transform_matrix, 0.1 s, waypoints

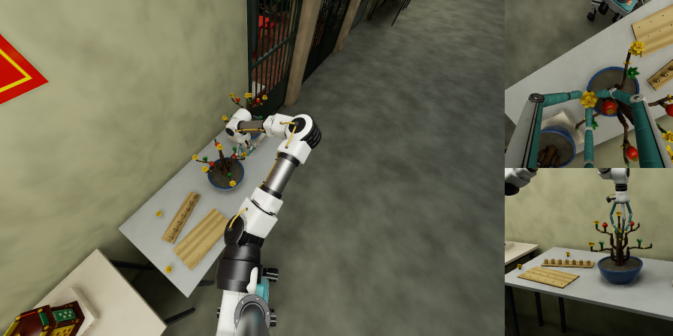R 107 -737 342, 0 0 -100, 100 4 0, 31, tips 0 -22 198, 19 11 199, -18 11 199. Base. Head -83 58. Camera -22 -82 1255, 6 -52 -85, -99 -12 0
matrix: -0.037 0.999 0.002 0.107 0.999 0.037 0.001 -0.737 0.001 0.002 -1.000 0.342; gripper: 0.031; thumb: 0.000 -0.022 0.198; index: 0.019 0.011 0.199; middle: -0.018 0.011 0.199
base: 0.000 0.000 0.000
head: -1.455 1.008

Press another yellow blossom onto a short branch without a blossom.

matrix: -0.037 0.999 0.000 0.107 0.999 0.037 -0.001 -0.737 -0.001 0.000 -1.000 0.337; gripper: 0.016; thumb: 0.000 -0.015 0.197; index: 0.008 0.005 0.195; middle: -0.008 0.006 0.196
base: 0.000 0.000 -0.001
head: -1.454 1.008
